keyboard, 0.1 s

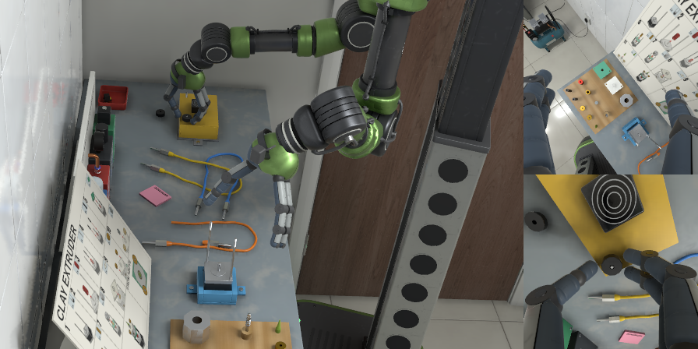R -52 1215 1829, 4 100 -1, 95 -4 -32, 30, tips 0 -24 145, 12 23 147, -12 23 146. L 78 916 1086, -34 83 -44, -79 0 61, 126, tips 0 75 145, 12 -74 147, -12 -74 147. Base. Camera 1281, 7 60 80, 99 -12 0

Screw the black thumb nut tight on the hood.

-
